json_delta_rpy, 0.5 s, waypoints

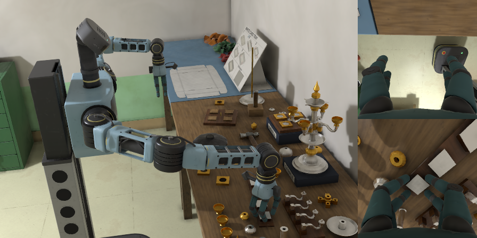R 588 -403 29, -1 0 -100, 79 61 -1, 29, tips 19 -22 131, 19 23 131, -19 23 131, -19 -22 131. L 331 478 146, 0 0 -100, 0 -100 0, 112, tips 19 66 131, 19 -66 131, -19 -66 131, -19 66 131. Base. Camera 216 -1510 967, 9 89 -45, 99 -13 -6

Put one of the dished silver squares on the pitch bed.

{"right": {"position": {"x": 0.0, "y": -0.1, "z": 0.1}, "grip": 0.09, "thumb": {"thumb_x": 0.0, "thumb_y": 10.8, "thumb_z": 0.0}, "index": {"index_x": 0.0, "index_y": -9.0, "index_z": 0.0}, "middle": {"middle_x": 0.0, "middle_y": -9.0, "middle_z": 0.0}, "ring": {"ring_x": 0.0, "ring_y": 9.0, "ring_z": 0.0}}, "left": {"position": {"x": 0.0, "y": -0.1, "z": 0.0}, "rotation": {"roll": 0.0, "pitch": -0.1, "yaw": 0.0}}}
